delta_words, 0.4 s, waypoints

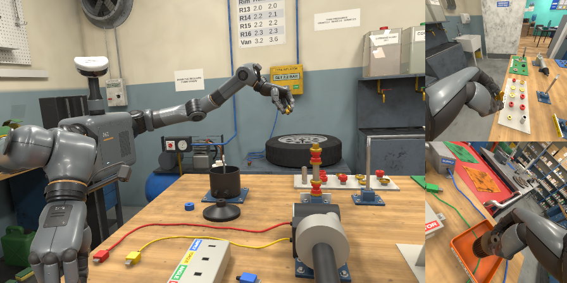R -229 292 415, -1 100 0, 8 0 -100, 18, tips 17 28 124, 25 63 125, 6 62 124, -14 43 56. L 276 108 1166, 18 82 -54, -95 0 -31, 8, tips 17 -32 124, 25 -59 125, 6 -55 124, -14 -43 56. Base. Camera 374, -1 18 98, 100 7 0

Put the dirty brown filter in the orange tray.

R down 1 tipaway 0 open 8t500495500i501506500m500505500r500500501 L right 0 close 8t502488497i499510496m500502499r500500501 B500500500
